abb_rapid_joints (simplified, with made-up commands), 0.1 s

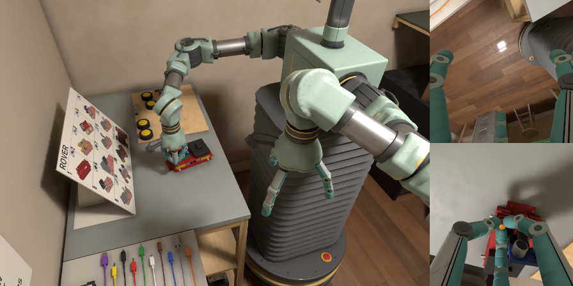R joints 88 17 -99 86 -121 96 -44, 528 -52 49, 1 -1 -100, -10 -100 1, 6, tips 0 -10 145, 10 6 146, -9 5 145. L joints 133 72 -101 120 -117 140 -92, 332 370 313, 0 0 -100, 0 -100 0, 142, tips 0 82 147, 71 -41 147, -71 -41 147. Torso joints 332. Base. Camera 596 734 825, -20 -72 -67, -96 28 -2
T_ROB_R: MoveAbsJ [87.7,17.1,-99.3,85.9,-121.3,96.2,-44.4], v10, fine, tool0;
T_ROB_R: g_MoveTo 5.6;
T_ROB_R: Set_thumb [0.0,-9.9,145.3];
T_ROB_R: Set_index [10.1,5.9,146.1];
T_ROB_R: Set_middle [-9.4,5.4,145.4];
T_ROB_L: MoveAbsJ [132.8,72.0,-100.5,120.5,-116.8,140.1,-92.2], v10, fine, tool0;
T_ROB_L: g_MoveTo 142.1;
T_ROB_L: Set_thumb [0.0,82.0,146.6];
T_ROB_L: Set_index [71.1,-41.1,146.5];
T_ROB_L: Set_middle [-71.1,-41.0,146.5];
Set_torso [331.7];
Set_base [0.0,0.0,0.0];

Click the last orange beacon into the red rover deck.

T_ROB_R: MoveAbsJ [86.3,16.8,-99.7,85.0,-121.8,95.0,-44.3], v60, fine, tool0;
T_ROB_R: g_MoveTo 22.1;
T_ROB_R: Set_thumb [0.0,13.1,129.9];
T_ROB_R: Set_index [-20.3,-12.1,120.1];
T_ROB_R: Set_middle [20.6,-11.6,120.5];
T_ROB_L: MoveAbsJ [132.6,71.8,-100.6,120.2,-116.8,140.0,-92.2], v20, fine, tool0;
